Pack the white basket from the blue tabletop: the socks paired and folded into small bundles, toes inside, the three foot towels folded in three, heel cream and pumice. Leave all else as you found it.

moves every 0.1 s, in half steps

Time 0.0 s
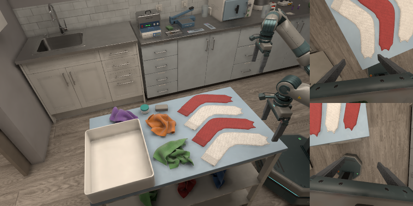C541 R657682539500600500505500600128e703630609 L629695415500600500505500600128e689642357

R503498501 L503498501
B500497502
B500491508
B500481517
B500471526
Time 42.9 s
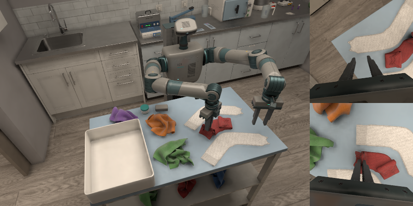C541 R562718441500600500574500567007e487660481 L630710438500600500401500514045e645656522

R532452532500522500500 L540498512e511504503
R537456534500524500500 L542498511e510504505
R537462534500526500500 L544498511e510504505
R536466532500528500500 L544498511e512506504
R536472532500532500500 L546498512e514506504
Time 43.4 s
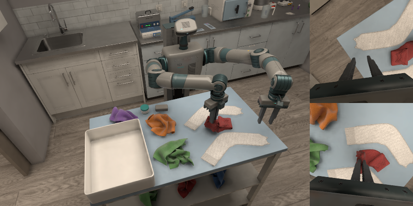C541 R569710447500600500584500554007e494655484 L639710440500600500401500514045e649656524

R538478532500534500500 L546498512
R538482532500536500500 L547498514
R539486529500536500500 L547498514
R540490527500534500500 L546498512
R541498522500534500500 L544498511
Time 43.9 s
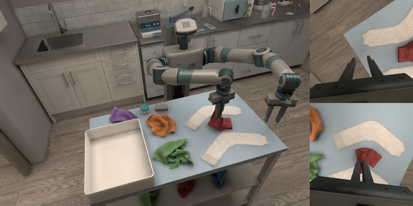C541 R578706453500600501595500532007e500651486 L648710442500600500401500514045e654657527

R542508518500532500500 L542498511
R543520515500532500500 L540498512
R543530515500532500500 L537498511
R540536514499528498500 L530498509
R540538512499526498500 L523498507
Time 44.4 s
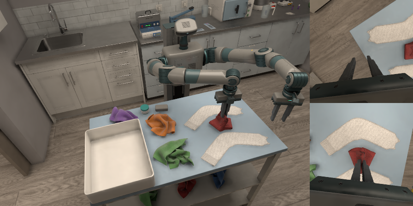C541 R587710456500600501600500510007e508652487 L657710444500600500401500514045e657658528

R535534509499522498500
R534532508500520500500
R532528506500516500500
R529528505500514500500
R527526504500512500500
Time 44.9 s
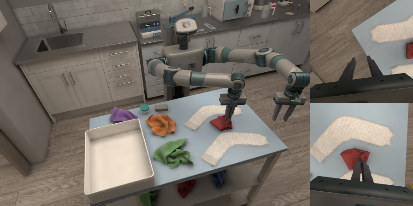C541 R594717457500600501600500496007e515656488 L659710444500600500401500514045e658658528

R522524501
R517522501497506499500
R513520502
R509518501
R504516501500500500500
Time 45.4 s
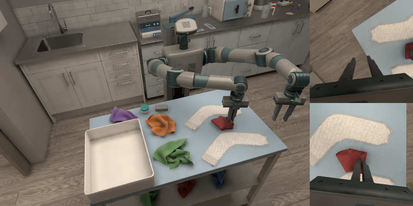C541 R598722457500600500600500492007e519659488 L659710444500600500401500514045e658658528

R503510501
hold
hold
hold
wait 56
R498500501500500500508
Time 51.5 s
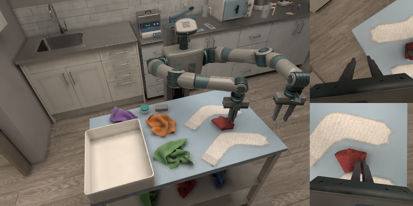C541 R599724457499600500600501492007e520659488 L659710444500600500401500514045e658658528

R496500501
R492498503500500500507
R488498502
R486498503499500498508
R484500503
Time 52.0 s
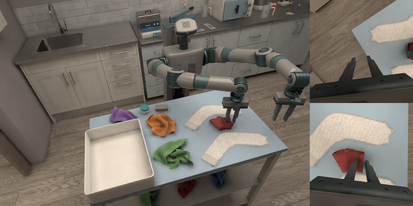C541 R598724457499600500600501492030e518659488 L659710444500600500401500514045e658658528

R486500503500500500508
R486498503
R486498503500500500508
R486500503
R486500503
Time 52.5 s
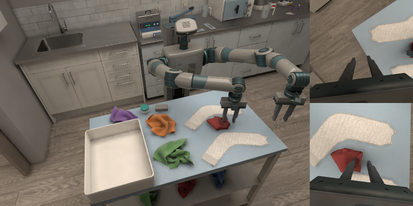C541 R595724457499600500600501492046e515659487 L659710444500600500401500514045e658658528

R488500502
hold
hold
hold
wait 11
R498482501 L496498501
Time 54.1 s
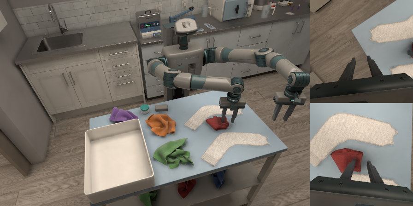C541 R594724457500600500600500492046e514659486 L659710444500600500401500514045e658658528

R498466501
R498454501 L494498502
R496454501
R496458501 L494496502
R496464501 L492496503
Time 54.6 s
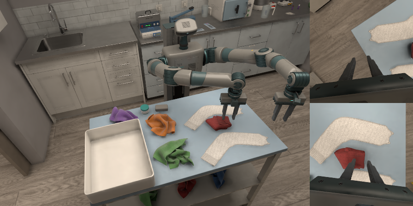C541 R594716457500600500600500492046e515655488 L658710444500600500401500514045e658658528

R492470496499498498500 L489498499
R487474487499492498500 L487498498
R478476473497484499500 L483500493
R470478461496476499500 L480500490498500501500
R461480448494468500500 L474502485496500499500
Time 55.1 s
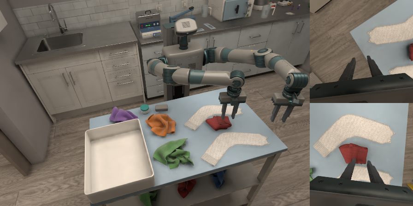C541 R591711452500600499600500502046e514654488 L656710442500600499401500514045e656658527

R454482437494464500500 L471500482494500500500e481500487
R449486429491460499500 L466500480494500500500
R446488425491458499500 L465500478494500500500
R444490422491458499500 L463502477494500502500
R447494423493458498500 L463504477492500503500
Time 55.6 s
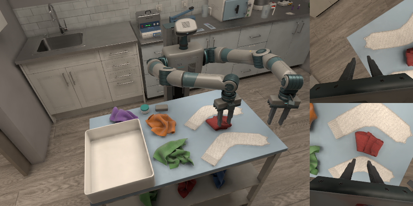C541 R581708437502600494595500530046e508655486 L649711437499600495401500514045e653658525

R445500417491458497500 L458508476492500501500
R446508413490458495500 L453510472490500501500
R440516402487456494500 L445514468490500501500
R438524396489454493500 L439516463488500502500
R439530394489454491500 L439522463488500502500e472510478
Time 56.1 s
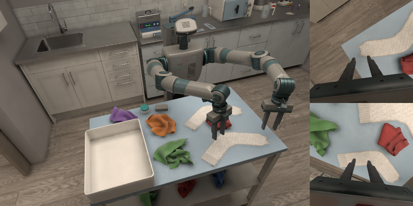C541 R569711418509599489581499558046e502660483 L639714431498599488401500513045e650660523

R443536399489458491500 L441524463490500501500e468514481
R451536415489466493500 L450526470492500501500
R461536435492472496500 L460526475494500500500
R473534458495482497500 L474526485
R483530474497488499500 L484524491496500501500
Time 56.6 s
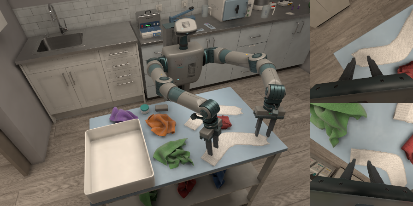C541 R561719402515598487567499574046e503667481 L630719425498599484401500514045e646662520

R489530485 L491524497
R491528492498496501500 L493524498
R494530496 L493528498
R493528498 L496526499
R496520501500498500500 L496518501
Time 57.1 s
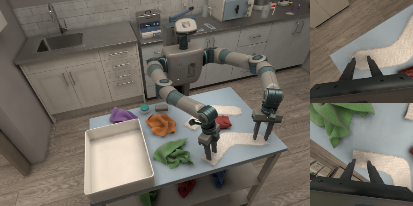C541 R559725400516598487565500576046e502671480 L629725424497599483401500514045e647665519

R497510503
hold
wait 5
R497498505
hold
R497498505
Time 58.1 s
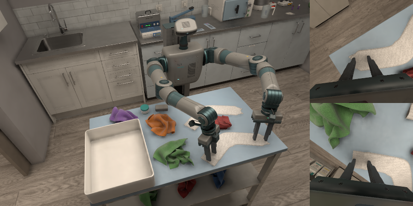C541 R559726400516598487564500576046e502672480 L629726424497598483401500514045e647665519

hold
hold
L499500503
R499504504 L499504503
R501510502 L498510501
R501516502 L498514501
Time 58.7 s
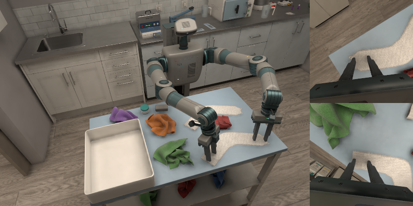C541 R559727400516598487564500576046e501672480 L629727424497598483401500514045e647666519

R501514502 L499516498
R501510502 L500514500
L498512501
hold
L500510500
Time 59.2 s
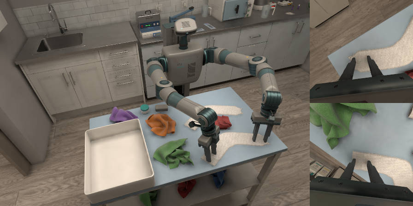C541 R560728400516598487564500577046e502673479 L629728423497598483401500514045e647667519

L500508500
hold
hold
hold
R501506504500500500494 L498506501500500500494
R502506506 L496506501
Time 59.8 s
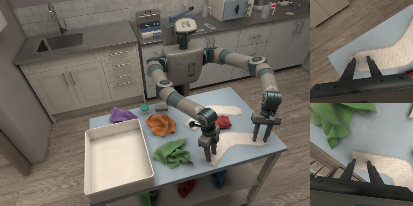C541 R560728400516598487564500577039e503673479 L629728423497598483401500513040e646667519

R503506508500500500495 L494506502500500500494
R505506509 L491506503
R505506509499500498494 L491506503500500500495
R505506509 L489504504
R505504509502500499495 L491506503500500500494
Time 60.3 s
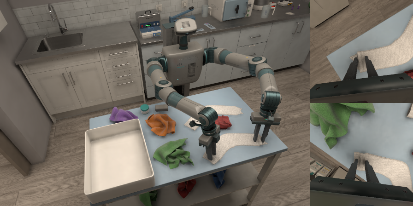C541 R560728401516598486564500576028e500673479 L628728423498598483401500513029e646667519

R506506511502500499500 L489506504
R506504511502500499494 L491506503500500500495
R506504511 L491504503
R505506509500500500495 L489506504500500500494
R505506509 L489506504
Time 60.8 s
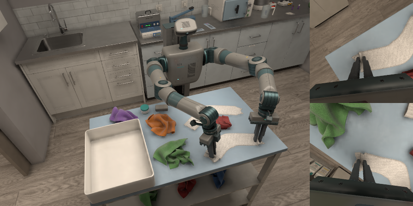C541 R562728402516598487564500577013e500673479 L626728423498598483401500513012e646667519

R505506509500500500494 L491506505500500500494
R505504509500500500494 L491506505500500500494
R503504509 L491506503
R503506508
hold
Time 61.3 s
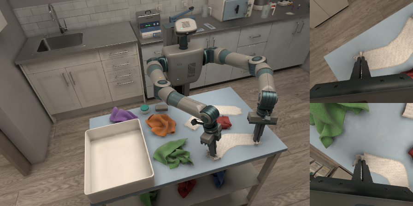C541 R563728404516598486564501577005e499672479 L625728424498598482401500513004e646666519

hold
L497506503
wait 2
R499488504502502499500 L499488504
R499470504 L499472504503502501500
R499454504 L501454504
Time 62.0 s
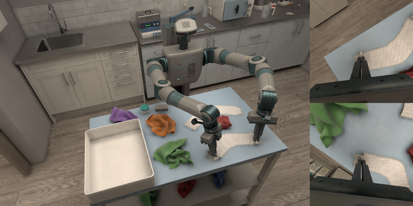C541 R563726404516598487565500576005e500672479 L624726424498599483401500514004e646666519

R497442505499500498495 L502442506
R496440506 L500438506
R497440505 L500440506
R500438506 L497438505
R498436507 L500436506
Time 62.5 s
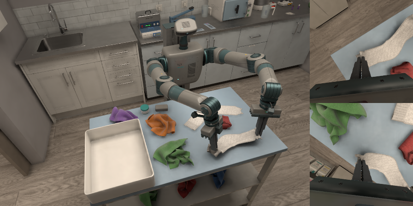C541 R563714404516598487565499576003e503666481 L625714424497599483401499514004e643661519

R497432509 L499432509502500499500
R496430512503500501500 L497428511
R496430514 L496430512e456470494
R495432516 L496434514
R494442521501500504500e578482533 L497440518502500499500
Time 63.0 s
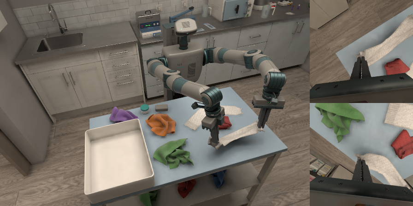C541 R562700405516598488565499576003e514660486 L624700426497599484401499514004e637655519

R491452524e546482523 L494450521
R490468533501500504500 L491462528504500499500
R485478539502502506500 L491474535
R480482553503500503500 L487478549504500499500
R477482571505500503500 L480480566506500498500
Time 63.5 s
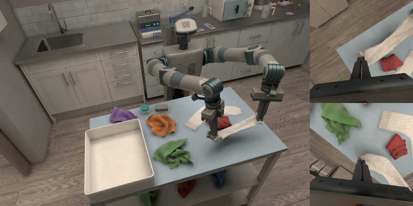C541 R561694411513599489565500576003e509654487 L622694432498599486401500514004e638650522

R475482589508500504500 L478482585506500500500
R473482602508500506500 L472484600508500499500e562474547
R470486611509500508500 L471484609509500501500e561472549
R468490614509500508500 L470488611511500501500
R468492612509500508500 L469492609511500501500
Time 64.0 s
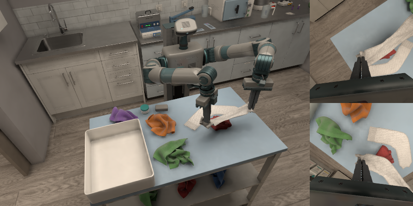C541 R555691432508599493565500576003e486649486 L617691452499600492401500514004e652643532

R470496607509500508500 L470496607510500499500
R472500604509500508500 L472500604510500499500e538486538
R472502604509500508500 L472502604508500499500e536486539
R472506604508500506500 L472504604509500501500e534488537
R473508602506500506500 L470508601509500501500e532494534
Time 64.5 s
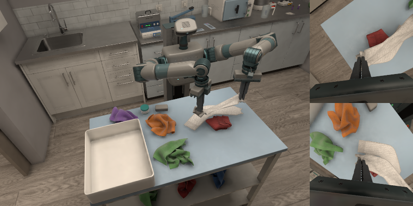C541 R549691453503600498565500576003e473647488 L612691473500600497401500514004e661640542

R474510593506500506500 L474510593509500501500e527494529
R479510581 L476512580
R482514567505500503500 L482514567
R487516555 L484516554504500501500
R487522544 L487520544
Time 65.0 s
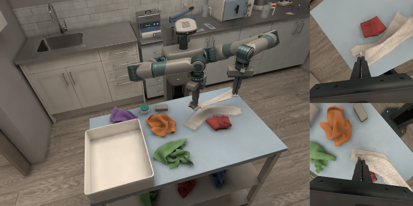C541 R546694468501600500565499576003e466646489 L608694488500600500401500514004e667639548

R489526537 L489526535502500499500
R489532531 L491532530
R492534528 L492534528
R495536523 L493536523
R496536518 L494536519
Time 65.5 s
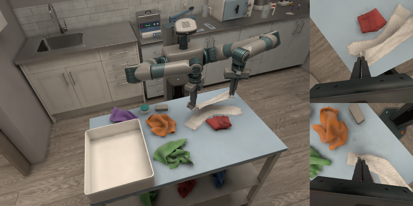C541 R544701473500600501565499576003e462649489 L606701493500600501401500514004e669641549

R497534511 L497534511
R499532504 L499532504
R501530497 L501530497
R501530491 L501530491e501514491
R502528487 L504530488e501514489
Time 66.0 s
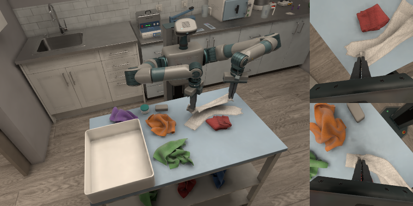C541 R544708473500600501565499576003e461652487 L606708493500600501401500514004e671644548

R505528484 L505528484e498514488
R504528482 L504528482
R506530481 L504528482
R504530482 L504530482
R504532482 L504532482
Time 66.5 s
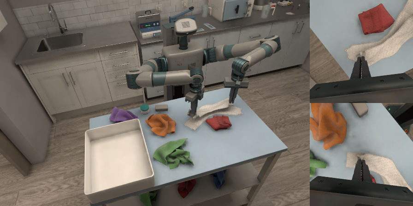C541 R545715469500600501565499576003e462656486 L607714489500600501401500514004e671647546

R505534484 L504534482
R505536484 L505536484
R506536485 L504534486
R503534489 L503532489
R501528491 L501530491
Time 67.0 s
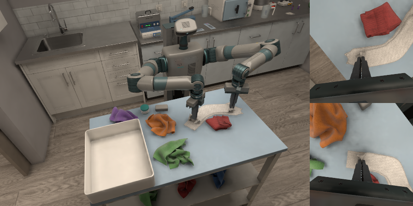C541 R546722466500600501565499576003e463661484 L608722486500600501401500514004e671651543

R502524493 L502526493
R501520496e505508496 L501522496
R501518497 L501518497
R501516497 L499516498
R500514500 L500512500
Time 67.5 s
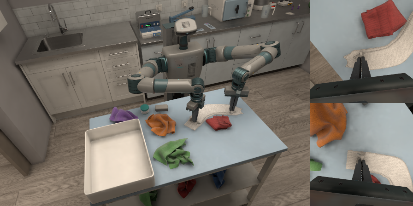C541 R547726464500600501565499576003e463662483 L608726485500600501401500514004e671654542

R500510500 L500510500
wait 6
L500500500
hold
hold
hold
R499502503 L501498502
hold
hold
